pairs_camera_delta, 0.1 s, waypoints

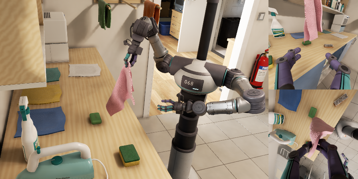R -28 -107 1085, -34 87 36, 63 -7 77, 1, tips 0 -6 96, 8 7 97, -8 6 96. L 126 68 1132, -93 -9 36, 37 -42 83, 50, tips 0 31 96, 8 -30 97, -8 -30 97. Camera 740, 6 -88 -47

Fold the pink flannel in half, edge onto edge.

R: position x=-1 y=+0 z=+1 grip=-1 thumb thumb_x=+0 thumb_y=+2 thumb_z=-1 index index_x=+0 index_y=-2 index_z=-1 middle middle_x=+0 middle_y=-1 middle_z=+0 | L: position x=+0 y=+0 z=+0 rotation rx=+0.1 ry=-0.1 rz=+0.0 grip=+1 thumb thumb_x=+0 thumb_y=+1 thumb_z=+0 index index_x=+0 index_y=-1 index_z=+0 middle middle_x=+0 middle_y=-1 middle_z=+0
